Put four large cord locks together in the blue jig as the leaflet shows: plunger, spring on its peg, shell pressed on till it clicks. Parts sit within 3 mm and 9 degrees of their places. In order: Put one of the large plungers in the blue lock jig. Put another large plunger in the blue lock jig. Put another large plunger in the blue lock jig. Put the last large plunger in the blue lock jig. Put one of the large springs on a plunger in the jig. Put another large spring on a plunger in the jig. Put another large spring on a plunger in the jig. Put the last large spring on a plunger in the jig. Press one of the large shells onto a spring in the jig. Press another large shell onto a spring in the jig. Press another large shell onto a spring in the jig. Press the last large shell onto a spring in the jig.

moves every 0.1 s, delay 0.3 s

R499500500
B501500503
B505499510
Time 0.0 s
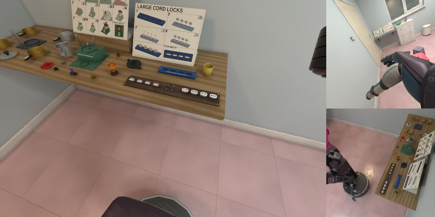C551 R602534310549540577583505444081t513490603i518589604m503590605r489590602l476588586e575484235 E533551

R498499501 B511499521
B516499531
B520498540
B525498549
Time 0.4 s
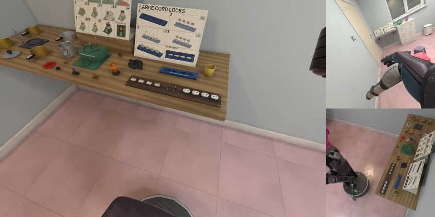C550 R602534311548540578583506445081t513490603i518589604m503590605r489590602l476588586e576485235 E533551

B529498557
B533498565
B535498570
R499500501 B537498575
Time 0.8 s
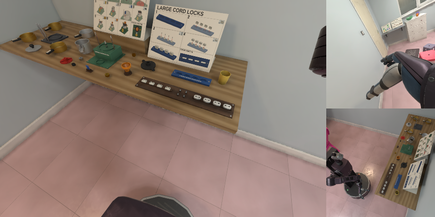C550 R597536316547540578584506446081t513490603i518589604m503590605r489590602l476588586e571487237 E533551

B539499578
B540499580
B540498580
B539498579
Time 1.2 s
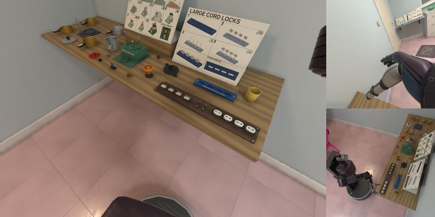C551 R598538318546540579585506448081t513490603i518589604m503590605r489590602l476588586e573488238 E533551

B538498575
B536498571
B534498567
B531498562
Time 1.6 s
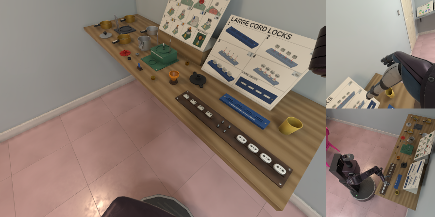C551 R603537318546540579585506447081t513490603i518589604m503590605r489590602l476588586e578487238 E533551

B526498553
B523498545
B518499535
B513499526
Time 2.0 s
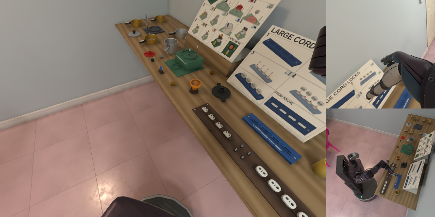C551 R598541317547541578584506446081t513490603i518589604m503590605r489590602l476588586e573491238 E533551

B508499517
hold
hold
hold
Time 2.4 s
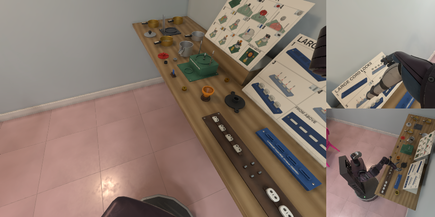C550 R597537315548541578584505446081t513490603i518589604m503590605r489590602l476588586e571487238 E533551

hold
hold
hold
hold
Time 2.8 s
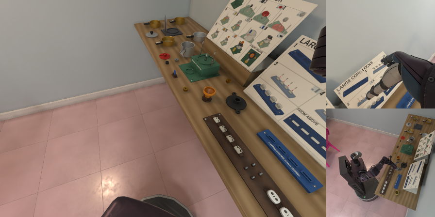C550 R598536314548540578583506445081t513490603i518589604m503590605r489590602l476588586e572487239 E533551

hold
Rm500498500
Ri498500500m500484499r500491501l500498501
Ri496500500m500463488r500464495l502480506
Ri496500500m501454468r502447473l505455497
Ri497500500m502466463r502458456l506449473
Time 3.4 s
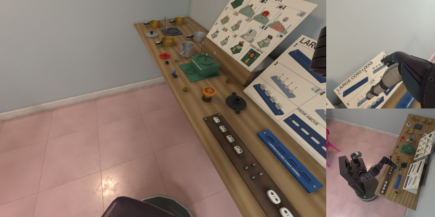C550 R598536315548540578583506445081t513490603i518589604m503589605r489590602l476588586e572487239 E533551

Rr502481463l503469461
Rl501490471
Rm500499495l501500489
Rm500500496r500500496l501500495
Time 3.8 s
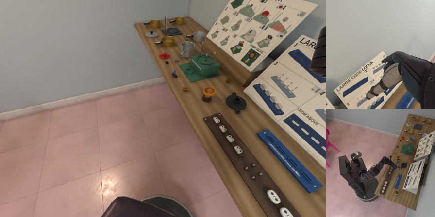C550 R598536314548540578583506445062t513490603i514589604m504540576r491536576l481542582e572487239 E533551

R498501500500500501500r500500498l501500498
R497507500500500504500l500500498
R495516500500501509500r500501499
R492527499500501515500e506505503
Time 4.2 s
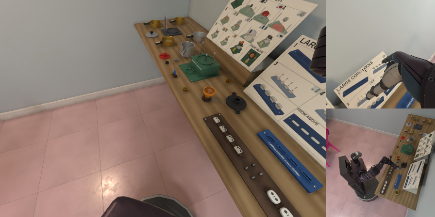C550 R598536314548540578583506445061t513489603i513589604m505537564r491533558l482532553e572487239 E533551

R487538497499502522500l500501499e508506503
R480546495499504528500e513510504
R472550493500506534500e516513504
R463554491500509539500e519516504
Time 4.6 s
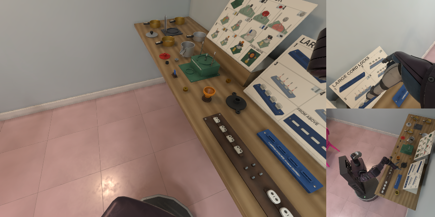C550 R596543314544546577581516444061t513489603i513589604m505537563r492534556l482532551e574488239 E533551

R454553489500512543500e521519505
R446549488500516548500e523521504
R437541487499521552500e524524503
R434529489497526553500e524527502
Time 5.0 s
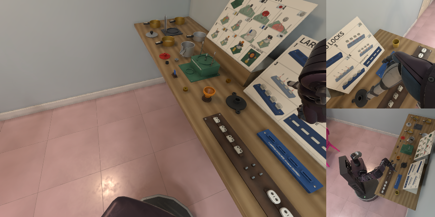C550 R584566311523563574559551438061t513489603i513589604m505537563r492534555l482533550e580494242 E533551

R434516492495530554500e525530500
R437504497492535555500e526532498
R445493502489540554500e525534497
R458486508486543551500e524535494
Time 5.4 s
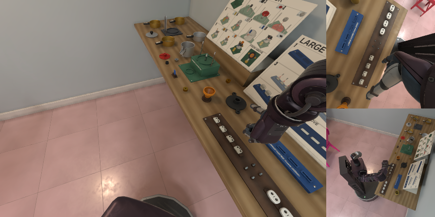C550 R558584306496571570490570429061t513489603i513589604m505537563r492534555l482533550e589503244 E533551

R471483514482545550500e522536493
R485485518478547548500e520537492
R499490520475546544500e518537491
R510497518472545540500
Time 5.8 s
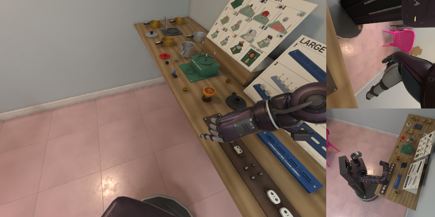C550 R534582306480572567414520453061t513489603i513589604m505537563r492534555l482533550e598516243 E533551

R518505514469544537500
R522513509468542534500
R523520504468538529500e510529486
R521525498470533525500
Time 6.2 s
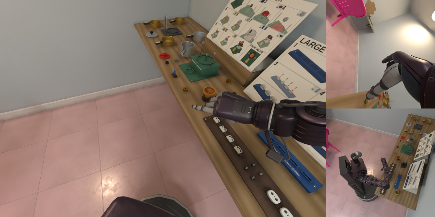C550 R533578313473580554414455523061t513489603i513589604m505537563r492534555l482533550e606529240 E533551

R518527492471529522500
R515526488472525518500e504516489
R512523486475521515500e503515489
R508520486479517512500e502512491
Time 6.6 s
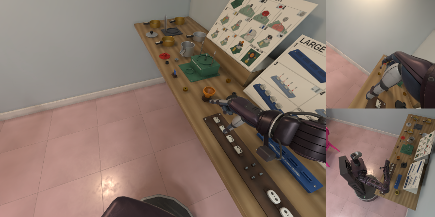C550 R542586315461586532468454583061t513489603i513589604m505537563r492534555l482533550e610541234 E533551

R505516487483513509500e502508492
R503511490488509506500e500505496
R501507494492505504500e501504496
Re500501499
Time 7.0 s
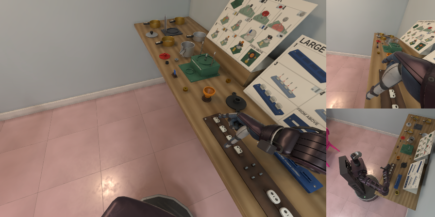C550 R547597308447584515506486599061t513489603i513589604m505537563r492534555l482533550e611548229 E533551

hold
hold
hold
hold
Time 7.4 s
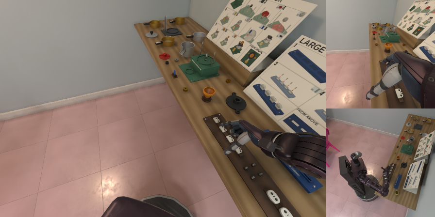C550 R548600305443582509515500599061t513489603i513589604m505537563r492534555l482533550e612550228 E533551

hold
hold
R498500500
hold
R498499500
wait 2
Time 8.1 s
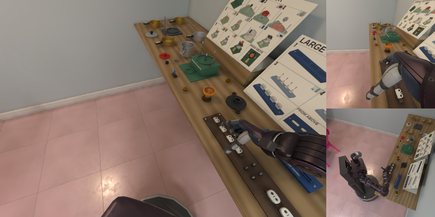C550 R548600305443582509515500599061t513489603i513589604m505537563r492534555l482533550e612549228 E533551

R505504500500493501500t500508501i500493501
R513508500500487502500t500512501i500489501
R518509501500486502500t500514501i500485501e500491498
R520509503501488502500t500512500i500487500
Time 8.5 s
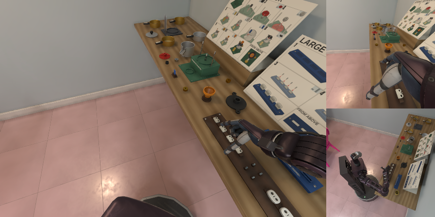C550 R548600305443582509515500599061t513489603i513589604m505537563r492534555l482533550e612549228 E533551

R521510502501488502500t500512500i500487500
R523513500500486502500t500512500i500489500
R526517500500483503500t500511499i500490499m500500499
R525520500501483503500t500502500i500497500m500500499
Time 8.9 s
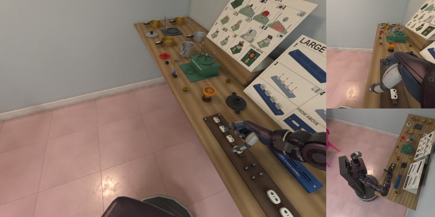C550 R555604306440580498497500600038t513504605i513573605m505537563r492534555l482533550e612548227 E533551

R519522501501486503500t500502500m501500500
R511518500501491502500t501512498i502486497m500500499r500500499l500500499
R504509500501496500500t500501500i500499500m500500501r500499500l500499500
Ri499504500
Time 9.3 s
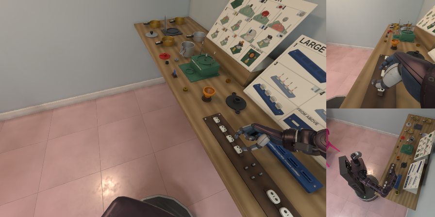C550 R566611306438577485474499597020t513517604i513561605m505537562r492534555l482533550e611561227 E533551

Rm500500501r500500501
hold
R499500500l501501500
Ri500500501e499498501
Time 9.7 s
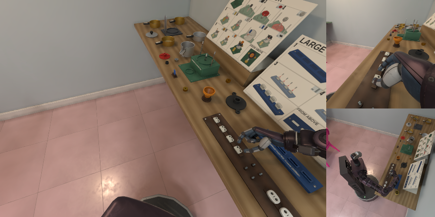C550 R569616305439576480466497594016t513519604i513558605m505537562r492533555l482532550e610565229 E533551

Re499496502
R499500500e498493503
Re497493503
Re497492503
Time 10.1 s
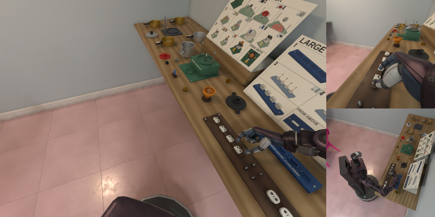C550 R569616305439576480467498594020t513517604i512562605m505537563r492534556l482533550e610565230 E533551

Re498493502
Re498494502
R499499500
hold
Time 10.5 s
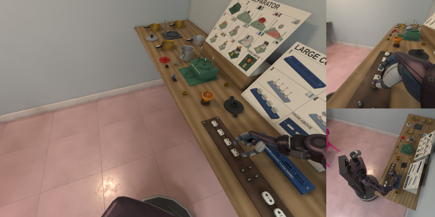C550 R572624302438576481468498595020t513517604i513562606m505537563r492534556l482533550e611571227 E533551

hold
hold
hold
E492500
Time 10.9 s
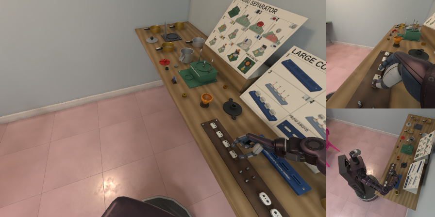C551 R568629302439576481467498594020t513517604i513562606m505537563r492534556l482533550e607574228 E533551

E471502
E439504
E406506
E380508
E366509
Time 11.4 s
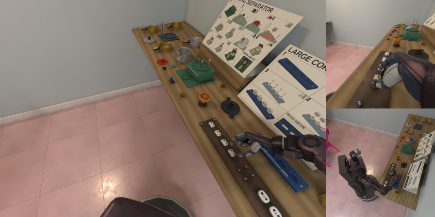C551 R567629303439577480465498594020t513517604i513562606m505537563r492534556l482533550e607574230 E531551

E366509
E381508
E410506
E445504
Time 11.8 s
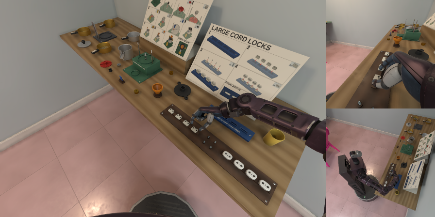C552 R535626328452577457431498573020t513517604i513562606m505537563r492534556l482533550e601571276 E505553

hold
hold
hold
hold
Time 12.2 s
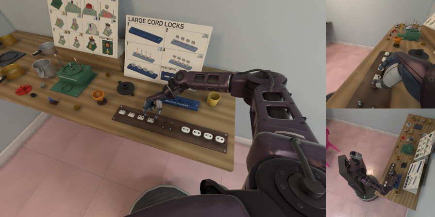C554 R487624331478577440405498531020t513517604i513562606m505537563r492534556l482533550e570568316 E480554

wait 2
R499503498500499500500
R499506497
R499507498
R500507499
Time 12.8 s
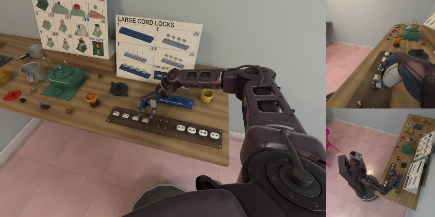C555 R482627331481577438403498526020t513517604i513562606m505537563r492534556l482533550e565571321 E478554

R500506499
R500504499
R499502499
hold
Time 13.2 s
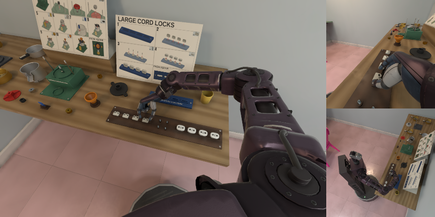C555 R482630331482576438403498525020t513517604i513562606m505537563r492534556l482533550e564573321 E478554

hold
hold
Rt500505500i500493500
hold
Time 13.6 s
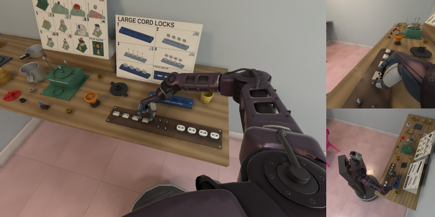C555 R482631331482576438403498525020t513517604i513562606m505537563r492534556l482533550e564574321 E478554

Rt500505500i500493499
Rt500504500i501493499
Rt500504500i501494500
Rt500504500i500496500
Rt500504500i500496500
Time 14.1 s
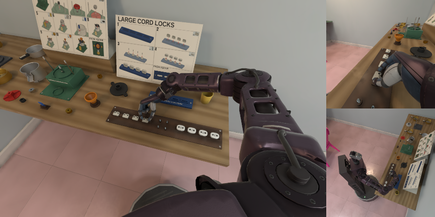C555 R482631331482576438403498525011t513522604i513555605m505537563r492534556l482533550e564574321 E478554

Rt500504500i500495500
Rt499500500
Rt500499500i501495500
Rt500503499i500497499
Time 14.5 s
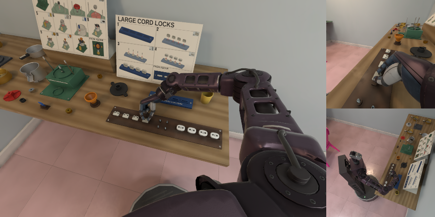C555 R482631331482576438403498525004t513526605i513549605m505537563r492534556l482533550e564574321 E478554

Rt501509498i501493497m500500498r500500498l500500499
Rt501512497i502491496m500500497l500500498
Rt500502501i500500501m500500501r500500501l500499500
Rt500502501m500500502r500500501l500500501
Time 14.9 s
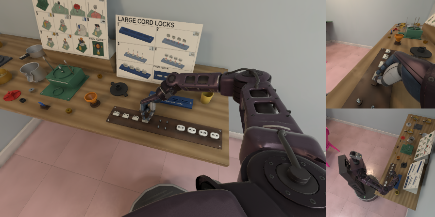C555 R482631331482576438403498525000t513528604i514543605m505537562r492534556l482533550e564574321 E478554

Rt500503501
Rt500505500
Rt500504498i501495498
Rt501509497i502491497m500500498r500500498l500500499
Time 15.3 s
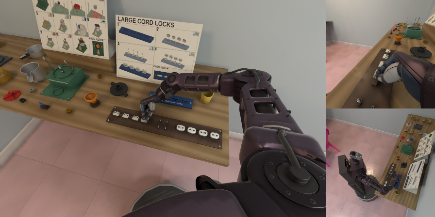C555 R482631331482576438403498525000t513532605i514543605m505537562r492534556l482533550e564574321 E478554

Rt501505498i501494498m500500497l500500498
Rr500500497
Rm500500497l500500498
R500499499500498500500t500504498i500498499m500500499
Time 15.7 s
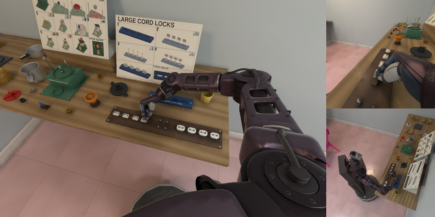C555 R482631331482576438403498525000t513534604i515542605m505537562r492534555l482533549e564574321 E478554

R499498499500495500500t500496500i499507501m500500501r500500501l501500501
R498498499500495500500t500489500i498516501m500500503r500500502l500500501
R498498500t500487500i498519501m500500503l500500501
R498498500i499514499r500500502l500500501
R497498500l500500501
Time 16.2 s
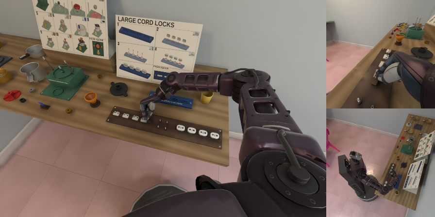C555 R482631331484576437402497522000t512531605i515541605m505537559r492534553l482533547e563574321 E478554

R496499499
R496499499i499500500l500500501
R497499499
Rt500501500i500499500l501500501
